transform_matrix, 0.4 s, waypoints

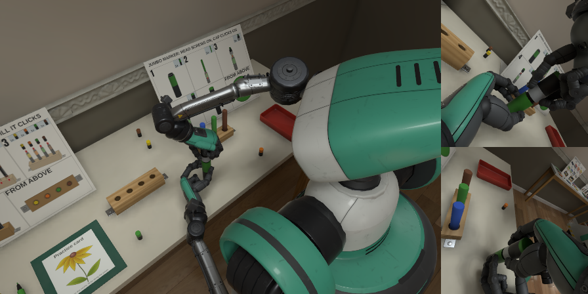R 457 25 924, -1 0 -100, -45 -89 0, 21, tips 15 28 124, 24 64 125, 6 64 125, -10 43 56, -22 42 51. L 456 31 869, 26 -97 0, -97 -26 0, 23, tips 16 -27 124, 24 -65 125, 4 -65 125, -11 -43 56, -22 -42 51. Base. Camera -38 385 1663, 50 -42 -75, -66 -75 -1
right matrix: 0.893 -0.450 -0.006 0.457 -0.450 -0.893 0.004 0.025 -0.007 0.000 -1.000 0.924; gripper: 0.021; thumb: 0.015 0.028 0.124; index: 0.024 0.064 0.125; middle: 0.006 0.064 0.125; ring: -0.010 0.043 0.056; little: -0.022 0.042 0.051
left matrix: -0.004 -0.965 0.261 0.456 -0.003 -0.261 -0.965 0.031 1.000 -0.005 -0.002 0.869; gripper: 0.023; thumb: 0.016 -0.027 0.124; index: 0.024 -0.065 0.125; middle: 0.004 -0.065 0.125; ring: -0.011 -0.043 0.056; little: -0.022 -0.042 0.051
base: 0.000 0.000 0.000

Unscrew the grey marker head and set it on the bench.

right matrix: 0.881 0.473 0.001 0.460 0.473 -0.881 -0.004 0.024 -0.001 0.004 -1.000 0.926; gripper: 0.006; thumb: 0.016 0.054 0.114; index: 0.022 0.050 0.121; middle: 0.005 0.052 0.120; little: -0.021 0.041 0.052
left matrix: 0.001 -0.965 0.261 0.456 -0.005 -0.261 -0.965 0.031 1.000 0.000 -0.006 0.866; gripper: 0.008; thumb: 0.019 -0.066 0.107; index: 0.021 -0.045 0.117; middle: 0.005 -0.044 0.115; little: -0.022 -0.041 0.051
